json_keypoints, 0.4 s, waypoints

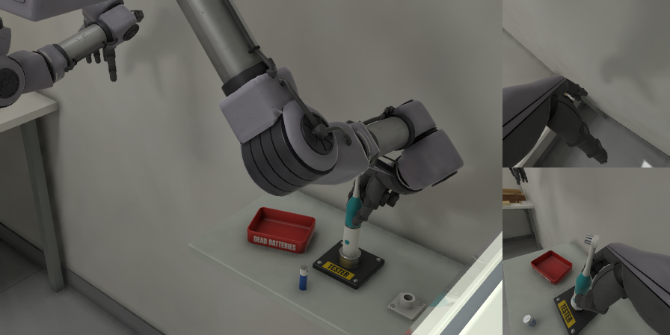R 337 -381 128, -25 34 -91, 82 58 -1, 36, tips 14 22 124, 23 72 125, 5 73 125, -11 40 61, -27 38 55. L 376 346 196, 4 1 -100, -45 -89 -3, 96, tips 15 12 123, 26 -105 124, 5 -106 125, -16 -106 122, -40 -102 103. Base. Camera -555 -872 818, 66 55 -52, 64 -77 1
{"right": {"points": [367.7, -421.9, 237.3, 314.5, -397.6, 128.9, 359.8, -365.4, 128.1], "thumb": [14.2, 21.5, 123.8], "index": [22.7, 71.7, 124.9], "middle": [5.0, 72.6, 125.2], "ring": [-11.4, 40.3, 61.1], "little": [-27.2, 38.1, 55.3]}, "left": {"points": [370.6, 344.0, 316.2, 350.1, 293.7, 194.5, 401.9, 397.4, 198.2], "thumb": [15.0, 12.0, 123.1], "index": [25.9, -105.4, 124.4], "middle": [5.0, -106.2, 125.3], "ring": [-16.1, -106.3, 121.7], "little": [-39.7, -102.0, 103.2]}, "base": [0.0, 0.0, 0.000]}

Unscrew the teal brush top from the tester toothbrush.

{"right": {"points": [331.8, -430.5, 237.6, 309.9, -377.4, 128.9, 362.9, -383.5, 128.3], "thumb": [14.9, 22.3, 124.2], "index": [22.4, 71.3, 125.1], "middle": [5.0, 70.6, 125.2], "ring": [-11.4, 40.3, 65.9], "little": [-27.2, 37.1, 59.3]}, "left": {"points": [370.3, 344.1, 316.2, 349.7, 294.0, 194.4, 401.5, 397.8, 198.2]}, "base": [-0.2, -0.1, 0.000]}
